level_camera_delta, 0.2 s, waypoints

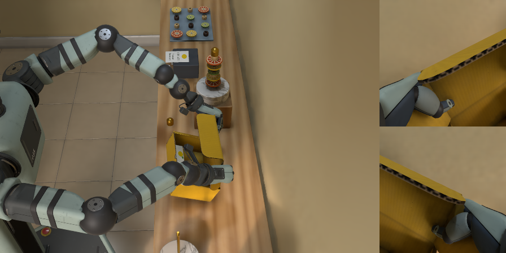R 109 1095 800, 10 88 47, 99 -12 2, 0, tips 13 26 103, 19 37 104, 6 38 103, -8 36 47. L 94 1093 971, 16 88 -45, -98 12 -12, 0, tips 13 -25 103, 19 -37 103, 4 -35 103, -9 -36 47. Base. Camera 1219, 0 74 68, 100 0 0

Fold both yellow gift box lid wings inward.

R507505501499500506500t501510497i498493497m498497498r500499501 L507506499500500506500t500488497i499502499m499506496r500500500 B500500500
